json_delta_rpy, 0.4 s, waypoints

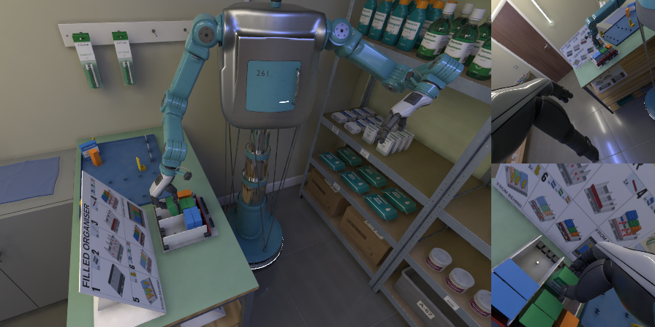R 353 -398 110, -8 27 -96, 30 -91 -28, 21, tips 15 29 124, 21 66 125, 4 65 126. L 400 329 422, 0 0 -100, -42 91 0, 96, tips 15 12 123, 21 -106 124, 4 -106 125. Base. Camera 1044 -264 857, -76 15 -63, 14 99 6

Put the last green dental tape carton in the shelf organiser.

{"right": {"position": {"x": -0.6, "y": 3.2, "z": -26.9}, "rotation": {"roll": -0.1, "pitch": -0.3, "yaw": -0.1}, "grip": 0.07, "thumb": {"thumb_x": 1.4, "thumb_y": 9.9, "thumb_z": -2.2}, "index": {"index_x": -0.5, "index_y": -5.5, "index_z": -1.0}, "middle": {"middle_x": 0.4, "middle_y": -3.8, "middle_z": -1.4}}, "left": {"position": {"x": -0.3, "y": 0.1, "z": -0.1}, "rotation": {"roll": 0.1, "pitch": -0.3, "yaw": 0.1}, "thumb": {"thumb_x": -0.1, "thumb_y": -0.1, "thumb_z": 0.0}, "index": {"index_x": 0.1, "index_y": 0.1, "index_z": 0.0}, "middle": {"middle_x": 0.0, "middle_y": 0.1, "middle_z": 0.0}}}
